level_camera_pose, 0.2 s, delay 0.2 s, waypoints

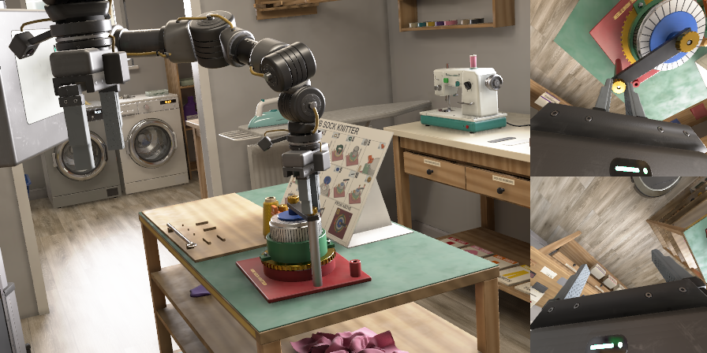R -214 130 821, 0 100 0, 8 0 100, 110. L 55 372 1343, 0 100 1, 54 -1 84, 22. Base. Camera 557, -2 22 98, 99 10 0
R446533455500600500508500600110 L514593586500600501554499584022 B500500500

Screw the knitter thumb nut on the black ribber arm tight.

R447533455 L514594586501600500599499510000 B500500499
